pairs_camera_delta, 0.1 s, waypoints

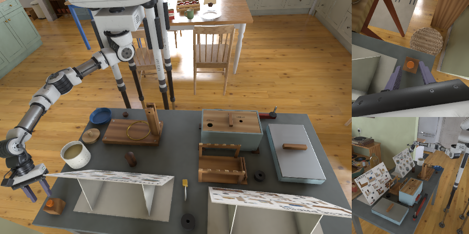R -535 314 756, 26 91 33, -92 34 -21, 45. Base. Camera 848, -8 -67 -74

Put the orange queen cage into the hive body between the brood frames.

position x=+4 y=+13 z=-4 rotation rx=-0.6 ry=+0.0 rz=+0.0 | base forward=+0 left=+0 turn_left=+0.0
